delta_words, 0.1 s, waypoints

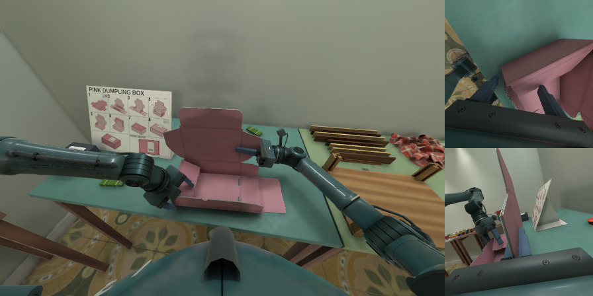R 60 366 402, -99 -11 10, 9 8 99, 2. L -138 458 268, 26 94 24, 58 -35 74, 82. Base. Head 0 42. Camera 510, 0 67 74, 100 0 0

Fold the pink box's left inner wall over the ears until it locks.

R right 1 down 3 tipaway 0 close 2 L left 9 down 4 away 4 tipaway 4 cw 10 tipleft 8 close 1 B500500500 E499500
